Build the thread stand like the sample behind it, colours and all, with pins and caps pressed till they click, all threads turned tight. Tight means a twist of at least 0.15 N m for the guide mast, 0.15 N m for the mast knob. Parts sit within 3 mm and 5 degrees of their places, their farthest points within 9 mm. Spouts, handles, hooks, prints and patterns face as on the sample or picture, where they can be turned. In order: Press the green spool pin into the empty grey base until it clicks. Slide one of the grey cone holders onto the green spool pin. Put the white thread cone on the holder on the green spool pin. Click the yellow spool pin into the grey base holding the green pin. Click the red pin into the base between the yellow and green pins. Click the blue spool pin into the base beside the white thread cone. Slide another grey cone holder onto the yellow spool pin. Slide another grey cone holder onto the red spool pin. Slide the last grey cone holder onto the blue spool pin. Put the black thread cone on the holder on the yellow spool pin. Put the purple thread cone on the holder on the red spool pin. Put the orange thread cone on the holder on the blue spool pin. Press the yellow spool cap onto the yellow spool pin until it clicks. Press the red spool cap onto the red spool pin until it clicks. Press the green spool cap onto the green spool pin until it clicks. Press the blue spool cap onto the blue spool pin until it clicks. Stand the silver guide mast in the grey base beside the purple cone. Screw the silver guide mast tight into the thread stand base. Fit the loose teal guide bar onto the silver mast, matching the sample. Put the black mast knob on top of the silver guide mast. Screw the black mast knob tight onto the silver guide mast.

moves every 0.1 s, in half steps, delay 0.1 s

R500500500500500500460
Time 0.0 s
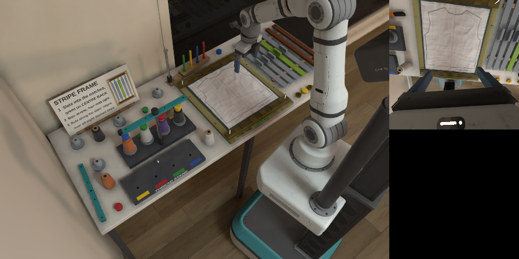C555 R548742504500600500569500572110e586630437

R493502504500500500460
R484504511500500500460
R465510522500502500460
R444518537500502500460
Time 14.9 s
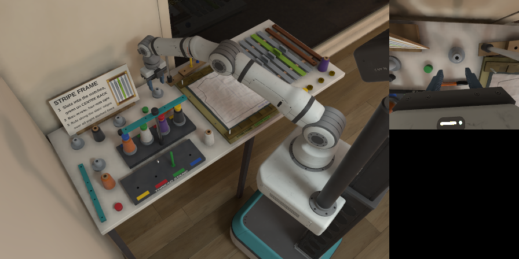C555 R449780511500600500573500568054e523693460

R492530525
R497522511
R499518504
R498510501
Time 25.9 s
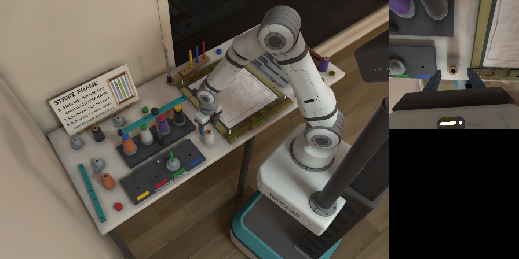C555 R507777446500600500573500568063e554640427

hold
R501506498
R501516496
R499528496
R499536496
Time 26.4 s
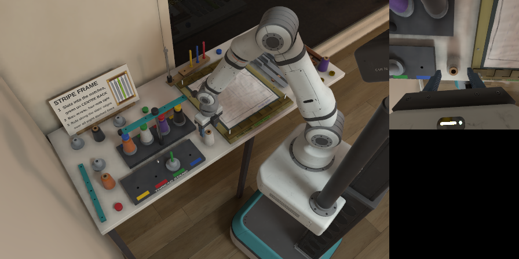C555 R507780445500600500573500568063e551641428

R501540498
R502538499
R500528500
R500518500
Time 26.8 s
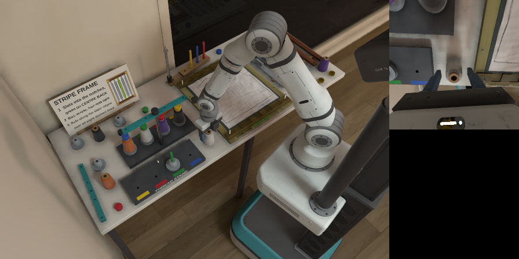C555 R507788445500600500573500568063e545646430

hold
hold
R500500500500500500460
R500500500499500498460
R500500500499500498460
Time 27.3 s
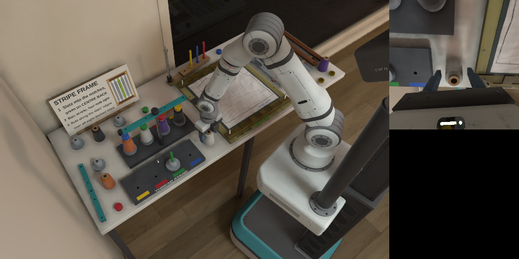C555 R507789445500600500573500568063e544647430

hold
hold
hold
R500498500501500502460
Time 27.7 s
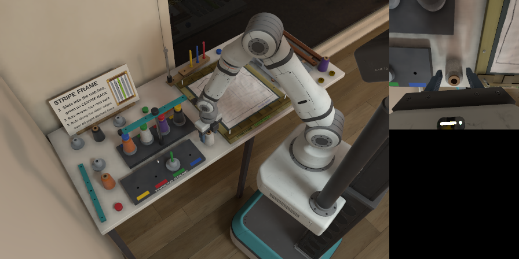C555 R507789445501600500573499568049e544647430

R500498500501500502460
R500500500500500500490
R500500500499500498490
R500498500500500500490
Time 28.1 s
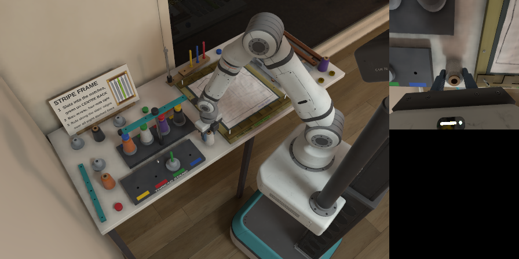C555 R507789445500600500573500568040e544647430

R499490498
R499482496
R491474490
R478464481
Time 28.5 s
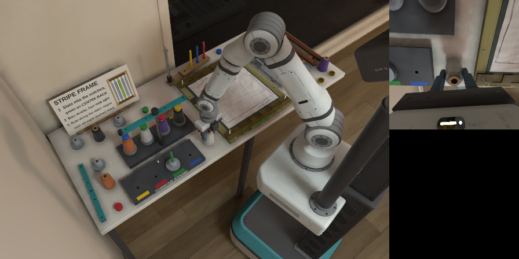C555 R507787444500600500573500568040e546645429

R465448470
R454434461
R450426456
R448424454
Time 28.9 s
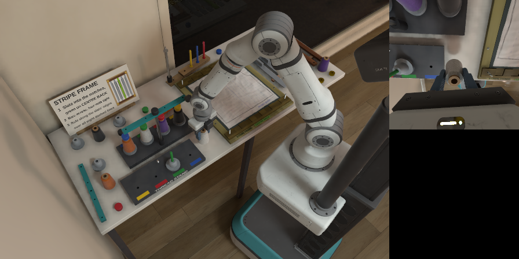C555 R498775437500600501573500568040e552640421

R445426453
R442430450
R437434447
R435444446
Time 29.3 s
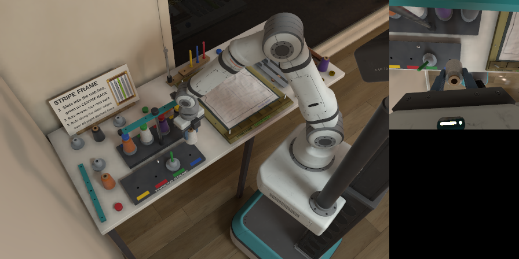C555 R488760428500600500573500568040e554637416

R437464445
R442484450
R456500462
R470510475
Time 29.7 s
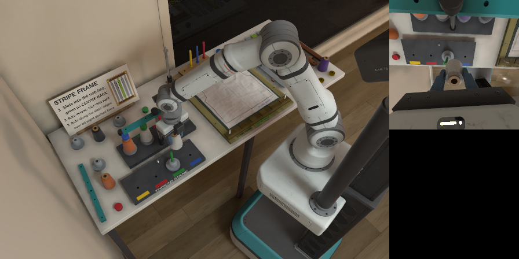C555 R473752415500600500573500568040e549641410

R486514487
R496516495
R500510500
hold
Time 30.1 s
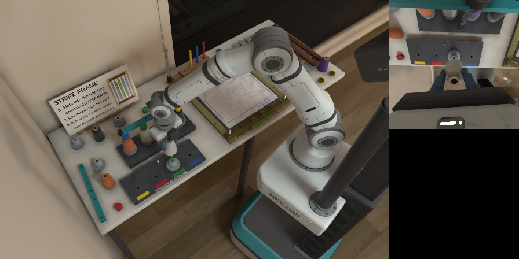C555 R470755412500600500573500568040e546642410

hold
hold
R501510502
R501524502
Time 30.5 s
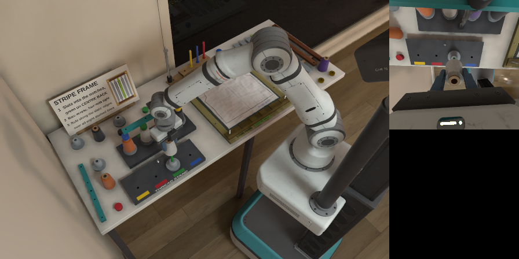C555 R470756413500600500573500568040e546643410

R501544502
R500558500
R500568500
R500570500
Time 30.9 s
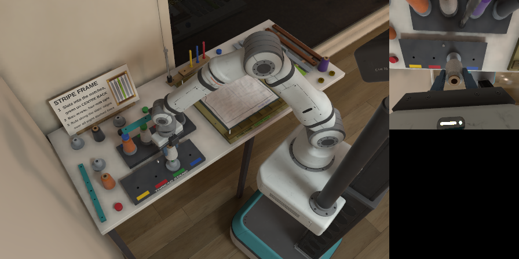C555 R470768413500600500573500568040e539647410

R500562500
R502548499
R502530499
R500518500
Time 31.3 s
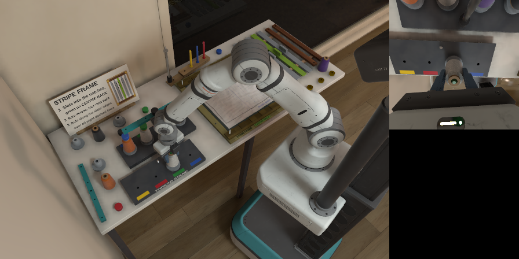C555 R470779413500600500573500568040e534652410

R500508500
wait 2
R502500499500500500510
R500500500500500500506
hold
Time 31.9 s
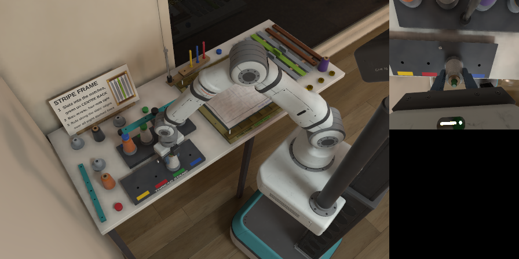C555 R470780413500600500573500568040e533653410

hold
R502496499500500500507
R502486499
R500472500
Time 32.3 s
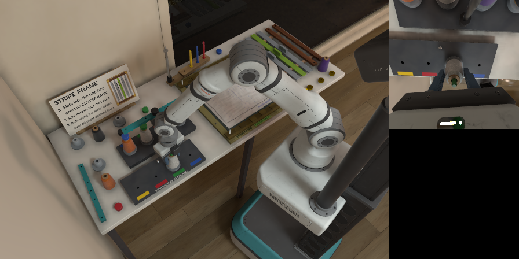C555 R470780413500600500573500568046e533653410

R500452500
R500436500
R500442500
R502454501
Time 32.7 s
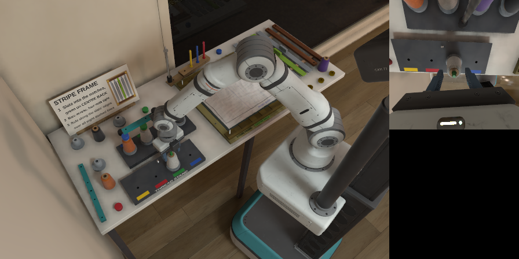C555 R470769413500600500573500568053e540647410

R511466511
R526468526
R544464544
R558462558
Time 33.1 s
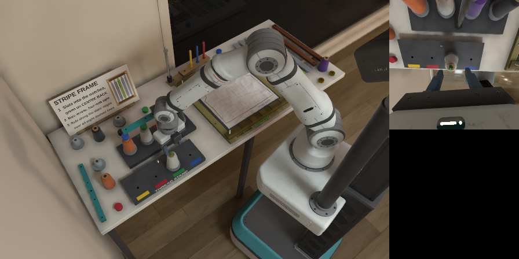C555 R474761417500600500573500568053e547642413

R569464568499502498500
R574468571
R574474573500502500500
R575478574
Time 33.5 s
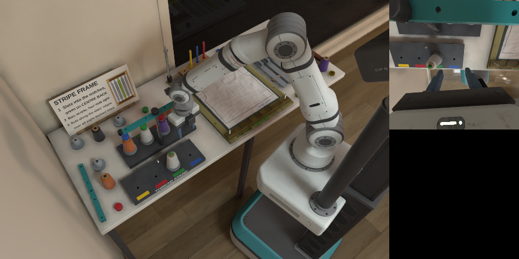C555 R487754430500600500574500567053e557636417

R577482576502502499500
R577486574
R575488574499502498500
R576488576499502498500
